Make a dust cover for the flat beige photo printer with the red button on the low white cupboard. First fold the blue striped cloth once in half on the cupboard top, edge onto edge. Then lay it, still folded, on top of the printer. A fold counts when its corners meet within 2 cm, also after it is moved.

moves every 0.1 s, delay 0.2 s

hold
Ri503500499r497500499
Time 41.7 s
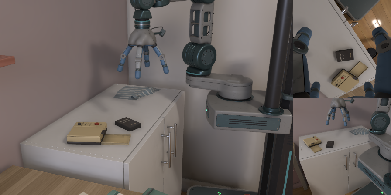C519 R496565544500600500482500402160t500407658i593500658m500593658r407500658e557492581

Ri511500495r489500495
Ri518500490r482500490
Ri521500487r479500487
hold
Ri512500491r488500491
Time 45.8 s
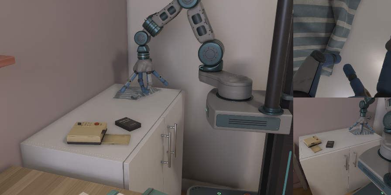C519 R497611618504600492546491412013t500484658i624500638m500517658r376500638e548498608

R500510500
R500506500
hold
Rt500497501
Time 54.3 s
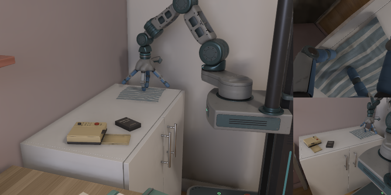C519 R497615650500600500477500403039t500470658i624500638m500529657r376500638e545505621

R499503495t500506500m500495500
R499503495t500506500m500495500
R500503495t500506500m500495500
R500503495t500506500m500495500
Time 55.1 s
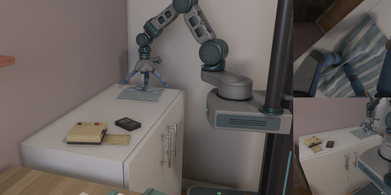C519 R496615648500600500477500403014t500484658i624500638m500518657r376500638e544504620

R500503496t500505500m500495500
R500503496t500505500m500495500
R499503496t500505500m500495500
Rt500505500m500495500
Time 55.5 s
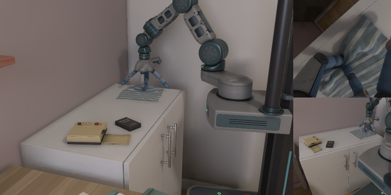C519 R496615646500600500477500403002t500490657i624500638m500512657r376500638e544504619

R499503497t500506500m500494500
R499504496t500505498i499500501m500494497r501500501
Rt500511494i495500505m500485492r505500505
Rt500516491i493500506m500478487r507500506
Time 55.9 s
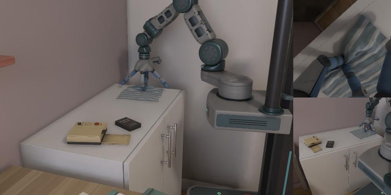C519 R496615646500600500477500403000t500492660i624500638m500511660r376500638e544504619

R500504497t500517491i493500506m500477487r507500506
Ri493500505r507500505
Ri493500505r507500505
Ri493500505m500477486r507500505
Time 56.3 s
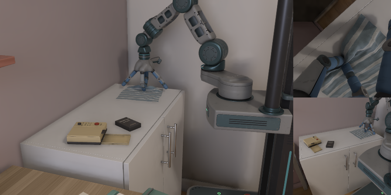C519 R496615646500600500477500403000t500492659i618500644m500510659r382500644e544504619

R500499496i493500505r507500505
R499493495i493500505r507500505
R498486494i493500504r507500504
R498481493i494500503r506500503
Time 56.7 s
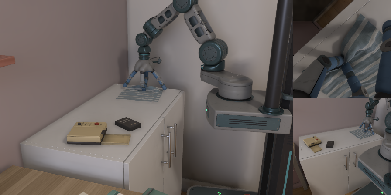C519 R496615645500600500477500403000t500492659i609500650m500510659r391500650e544503618

R498477490
R497475487i495500502r505500502
R496475484i495500502r505500503
R495477482
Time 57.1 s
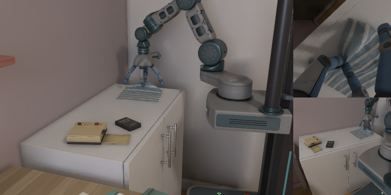C519 R495606641500600500477500403000t500492659i602500653m500510659r398500653e547500615

R495486478
R494496474r501500500
R494506473i499500501r500500499
R494513475
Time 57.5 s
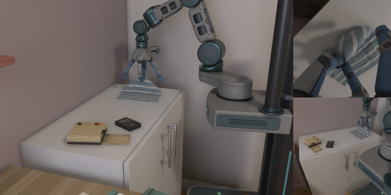C519 R493598633500600500477500403000t500492659i598500655m500510659r402500656e551497610

R495519478r501500500
R495522480
R496523484e488506499
R498521490e489507501
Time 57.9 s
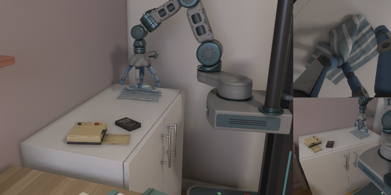C519 R490604622500600500477500403000t500492659i597500656m500510659r403500655e548497606

R499518495e490506501
R499514496500500500500e492504501
R500508497
hold
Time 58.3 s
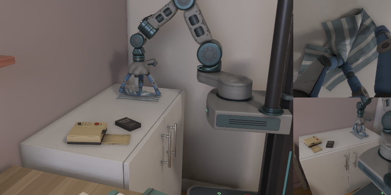C519 R489613618500600500477500403000t500492659i597500656m500510659r403500656e542500606

R500500500
hold
Rr499500500
R500499500t500511493i507500496m500484490r493500497
R500497500t500500496i517500490m500496495r485500492
R500491500t500492498i520500488m500505498r482500489
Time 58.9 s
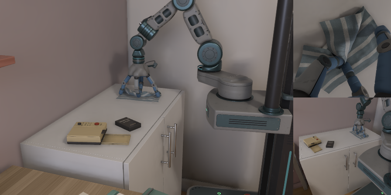C519 R489614618500600500477500403000t500492659i597500656m500510659r403500656e541501606

R500485500500501500500t500492499i518500488m500507499r486500490
R500482500500503500500t500492501i513500490r486500489
R500482501500506500500t500497501
R501487501500511500500m500501500
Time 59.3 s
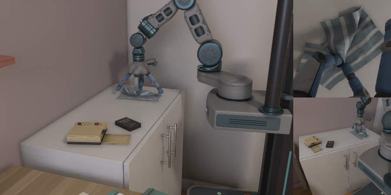C519 R489611618500600500477500403008t500486657i617500645m500513657r386500646e543499605

R502492502500515500500t500501500
R503495503500517499500
R503495504500518499500r499500499
R504496504500518500500
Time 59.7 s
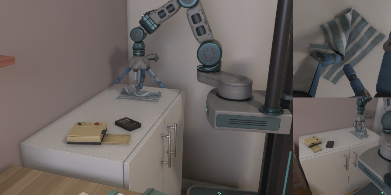C519 R490605618500600500462500407014t500483658i624500639m500517657r377500639e547497604

R505496505500518500500
R506496506500518500500
R507496507500518500500
R508497507500518500500
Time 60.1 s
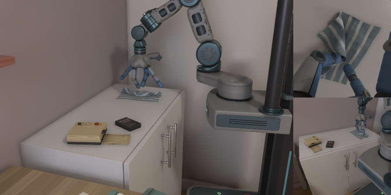C519 R491603620500600500439500421014t500484658i624500638m500517657r376500638e548497604

R508497508500518500500
R508498508500517500500
R508499508500516500500
R505499505500510500500
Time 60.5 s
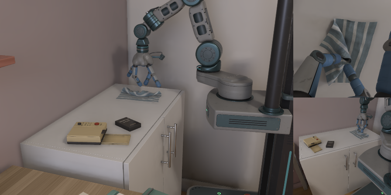C519 R494601623500600500420500440014t500484658i624500638m500517657r376500638e551496604

hold
hold
R498502500500507499500
R496503501500515499500
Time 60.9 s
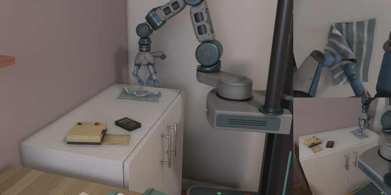C519 R497601625500600500412500453014t500484658i624500638m500517657r376500638e553495605

R495503501500518499500
R496502501500517499500
R496503501500517499500
R495503501500517499500
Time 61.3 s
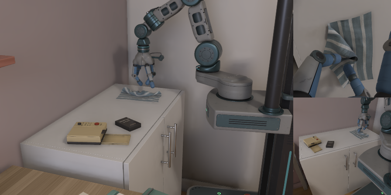C519 R495602626501600500405501469014t500484658i624500638m500517657r376500638e550496605

R495503501500517500500
R495502500500517500500
R496503501500518499500
R496503501499517499500
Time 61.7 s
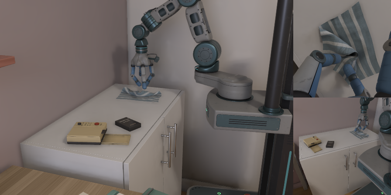C519 R494603626502600499400502491014t500484658i624500638m500517657r376500638e547497604

R496503501500517499500
R495502501500517500500
R495503500500517500500
R496503501500517499500
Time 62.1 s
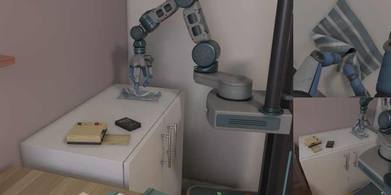C519 R492604626503600498402503520014t500484658i624500638m500517657r376500638e544497605

R496503501500517499500
R495503501500517499500
R495503501500517499500
R496502501500517500500
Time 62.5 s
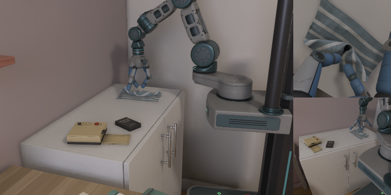C519 R490606627504600497409504541014t500484658i624500638m500517657r376500638e541498605

R496502500500517500500
R496503501499518499500
R495503501499518499500
R496504501500516499500
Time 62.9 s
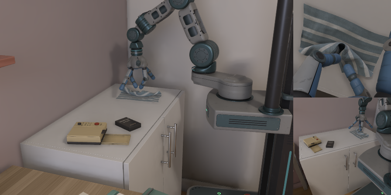C519 R488607627504600496425505566014t500484658i624500638m500517657r376500638e538499605

R498511500500509500500
R499518500500503500500
R500518500
R500514500
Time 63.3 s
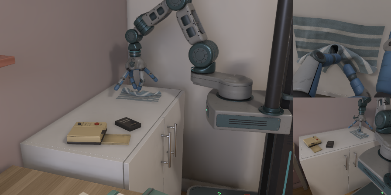C519 R486609627504600495441507580014t500484658i624500638m500517657r376500638e535501605

R500510500
R500507500
R501506499
Rm500502502
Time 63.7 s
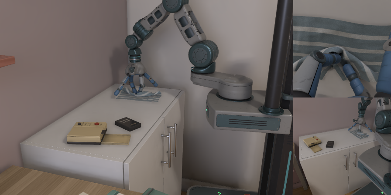C519 R486615627504600495441507581012t500484658i624500638m500515656r376500638e532503607

hold
Rm500504503
R501505498500500500500t500492500m500512503
R507506490501500501500t500478500m500527503
R514506481503500502500t500465499m500540501
